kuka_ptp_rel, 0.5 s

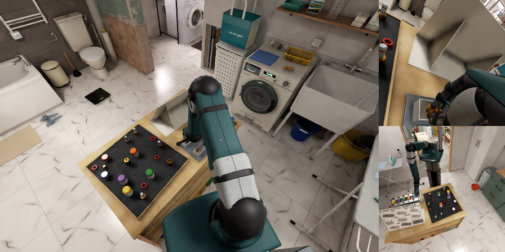R joints 4 63 109 -29 0, 580 -20 104, 0 0 -100, 100 -7 0, 6, tips 15 36 124, 23 57 125, 6 57 125. Torso joints 936. Base. Head -18 52. Camera 12 149 1001, 59 -19 -79, -31 -95 0

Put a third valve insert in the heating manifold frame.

PTP_REL {A1 11.74, A2 0.92, A3 -6.62, A4 5.79, A5 0.09}
GRIP(0.0)
SET_thumb({thumb_x 0.0, thumb_y 1.3, thumb_z 0.1})
SET_middle({middle_x -0.2, middle_y -0.5, middle_z 0.9})
